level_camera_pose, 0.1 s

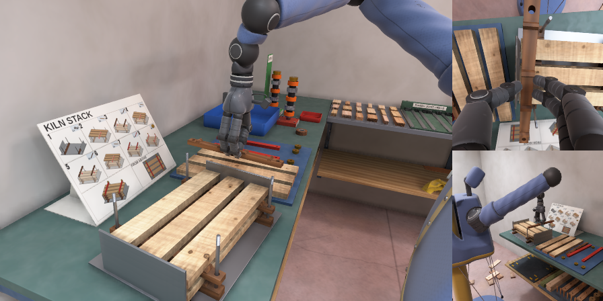R 44 327 796, -1 100 -2, -49 -2 -87, 18, tips 0 -22 176, 15 19 177, -15 19 178. Base. Camera 1372, 2 39 92, 100 -5 0
R511582449499600498451498413018t500500500i500500500m500500500 B500500500

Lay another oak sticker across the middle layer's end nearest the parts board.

R511581447498600497451497413003t500521491i500485494m500484494
